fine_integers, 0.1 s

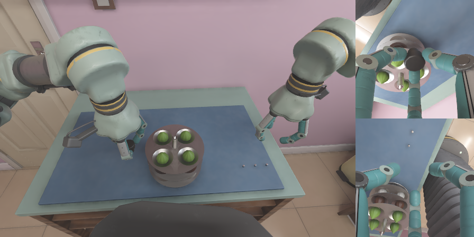R 423 -234 228, 0 0 -100, -99 11 0, 47, tips 0 -31 147, 27 15 147, -27 16 147. L 351 146 240, 10 3 -99, 21 98 5, 26, tips 0 20 147, 18 -10 146, -18 -11 146. Base. Camera 106 5 598, 69 5 -72, 7 -100 0
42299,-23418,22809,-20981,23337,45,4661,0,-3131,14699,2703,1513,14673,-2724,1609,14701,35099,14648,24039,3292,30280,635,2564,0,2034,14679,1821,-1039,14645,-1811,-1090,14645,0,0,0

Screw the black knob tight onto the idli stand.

42294,-23440,22749,-20987,23343,43,4670,0,-3141,14698,2707,1527,14667,-2730,1623,14695,37467,10970,24522,-23,30516,798,1099,0,1493,14463,1078,-605,14327,-1211,-590,14345,15,-3,-1
